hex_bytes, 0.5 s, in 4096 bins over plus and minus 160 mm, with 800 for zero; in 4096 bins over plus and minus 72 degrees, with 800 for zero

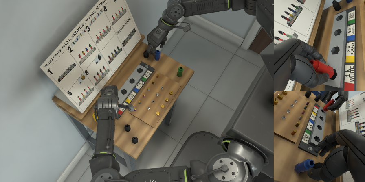R 63 1109 668, 0 100 0, -74 0 -67, 34, tips 13 16 104, 20 63 105, 5 63 105, -8 34 55, -18 33 50. L -112 1125 448, 1 100 1, 8 1 -100, 16, tips 13 -25 104, 20 -53 105, 5 -53 105, -8 -35 48, -18 -35 44. Base. Camera 1189, -2 92 39, 100 2 0

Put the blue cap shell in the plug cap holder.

80B7E99C980180280E91D800800800800800800800800800800800800800800800800800800800800800FE1800800800800800800800800800800800800800800800800800800
